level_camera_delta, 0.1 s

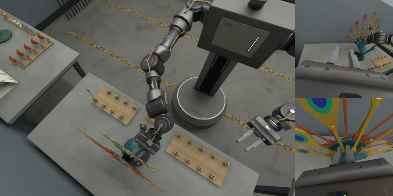R -88 793 89, -65 50 -57, -76 -42 50, 13. L 358 684 120, -83 20 -53, -54 0 84, 30. Base. Camera 1031, -3 90 44, 100 4 0

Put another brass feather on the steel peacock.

R500501500500500499495 L500500500 B500500500
